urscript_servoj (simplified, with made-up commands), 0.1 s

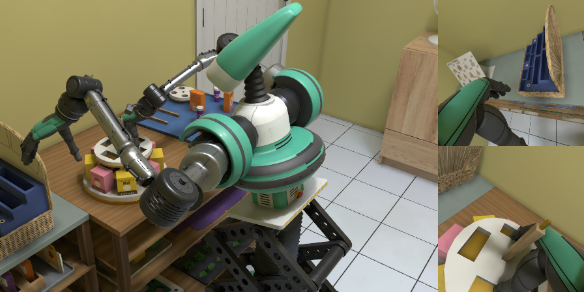R joints 121 10 -105 100 67 -65 97, 509 129 895, -2 17 -98, 100 8 -1, 85, tips 15 -3 125, 23 97 126, 7 97 125, -10 43 55, -22 42 51. L joints 81 117 -35 121 91 -89 45, 360 490 1087, -1 0 -100, -81 -59 1, 96, tips 15 12 123, 21 -106 124, 4 -106 125, -13 -107 122, -28 -104 102. Torso joints 164. Base. Camera -585 1079 1753, 51 -69 -52, -80 -60 2
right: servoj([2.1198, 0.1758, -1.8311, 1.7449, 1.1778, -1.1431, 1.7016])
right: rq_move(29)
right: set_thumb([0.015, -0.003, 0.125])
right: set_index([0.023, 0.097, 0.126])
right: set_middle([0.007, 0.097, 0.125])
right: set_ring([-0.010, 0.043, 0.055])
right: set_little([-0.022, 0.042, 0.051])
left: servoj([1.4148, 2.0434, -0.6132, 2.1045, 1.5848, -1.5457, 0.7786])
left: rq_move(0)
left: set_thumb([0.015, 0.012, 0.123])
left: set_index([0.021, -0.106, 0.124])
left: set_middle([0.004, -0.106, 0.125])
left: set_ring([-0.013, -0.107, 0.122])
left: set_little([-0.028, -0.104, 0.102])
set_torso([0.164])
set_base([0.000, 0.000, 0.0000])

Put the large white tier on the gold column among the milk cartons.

right: servoj([2.1129, 0.1719, -1.8378, 1.7457, 1.1663, -1.1432, 1.7092])
right: rq_move(69)
right: set_thumb([0.016, 0.027, 0.125])
right: set_index([0.022, 0.080, 0.128])
right: set_middle([0.006, 0.084, 0.125])
right: set_ring([-0.010, 0.043, 0.056])
right: set_little([-0.022, 0.042, 0.050])
left: servoj([1.4159, 2.0445, -0.6137, 2.1048, 1.5854, -1.5453, 0.7781])
set_base([0.000, 0.000, 0.0004])
